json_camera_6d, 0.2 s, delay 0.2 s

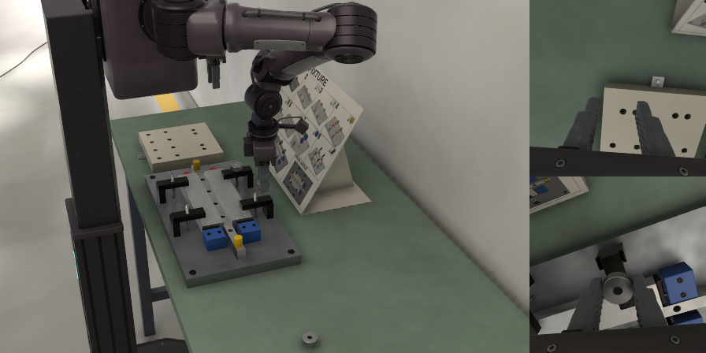R -3 13 1644, 0 86 51, 9 50 -86, 29. L -147 -274 2048, 0 86 50, 33 47 -82, 36. Base. Camera 963, 0 -86 -50
{"right": {"position": [-0.003, 0.013, 1.644], "rotation": [0.996, -0.045, 0.075, 0.087, 0.504, -0.859], "gripper": 0.029}, "left": {"position": [-0.147, -0.274, 2.048], "rotation": [0.943, -0.172, 0.286, 0.334, 0.473, -0.816], "gripper": 0.036}, "base": [0.000, 0.000, 0.000]}

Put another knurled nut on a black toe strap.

{"right": {"position": [-0.004, 0.015, 1.646], "rotation": [0.996, -0.050, 0.080, 0.094, 0.500, -0.861], "gripper": 0.000}, "left": {"position": [-0.146, -0.274, 2.046], "rotation": [0.943, -0.173, 0.286, 0.334, 0.474, -0.815], "gripper": 0.036}, "base": [0.000, 0.000, 0.000]}
